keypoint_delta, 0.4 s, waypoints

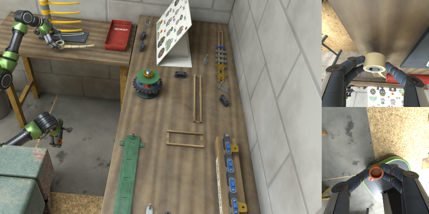R -411 1300 966, 0 100 0, -12 0 -99, 23, tips 0 -20 145, 12 19 146, -12 20 146. L -494 1093 1505, 60 79 -15, 23 1 97, 40, tips 0 28 145, 12 -30 146, -12 -29 146. Base. Camera 1894, 6 72 69, 100 -8 0

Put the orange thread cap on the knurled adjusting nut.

R500500500498500485502500515t500512496i500490497m500488495 L501519504496500486503500515t500476492i500516496m500524492 B500500500
